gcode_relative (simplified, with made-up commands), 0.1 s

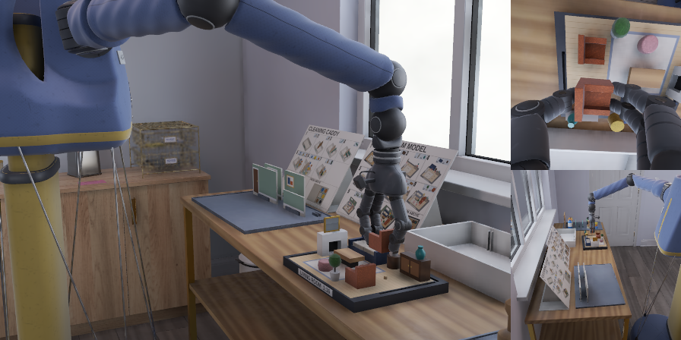R 728 -681 116, -1 2 -100, -22 98 2, 45, tips 0 -37 176, 15 31 178, -15 30 178. Base. Camera 196 -1858 508, 19 96 -18, 98 -20 -2

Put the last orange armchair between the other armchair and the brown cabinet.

G91 G1 X0.5 Y-2.1 Z-12.1 A0.0 B0.0 C0.0 S29.7
